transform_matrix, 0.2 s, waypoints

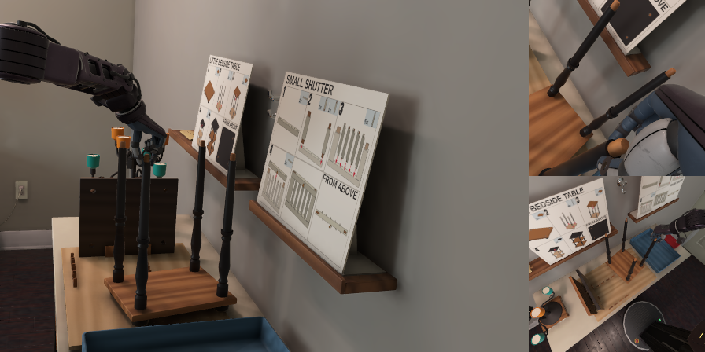R 491 -188 416, -1 0 -100, 91 40 -1, 5, tips 12 27 104, 13 54 105, 6 37 55, -8 34 49, -18 34 44. Base. Camera 271 -1474 707, 36 91 -23, 93 -35 9
matrix: -0.404 0.915 -0.012 0.491 0.915 0.404 -0.001 -0.188 0.004 -0.011 -1.000 0.416; gripper: 0.005; thumb: 0.012 0.027 0.104; index: 0.013 0.054 0.105; middle: 0.006 0.037 0.055; ring: -0.008 0.034 0.049; little: -0.018 0.034 0.044
base: 0.000 0.000 0.000

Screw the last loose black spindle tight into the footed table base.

matrix: 0.072 0.997 -0.003 0.492 0.997 -0.072 0.003 -0.188 0.003 -0.004 -1.000 0.416; gripper: 0.000; thumb: 0.014 0.038 0.100; index: 0.014 0.041 0.101; middle: 0.006 0.038 0.053; ring: -0.008 0.035 0.047; little: -0.018 0.035 0.043
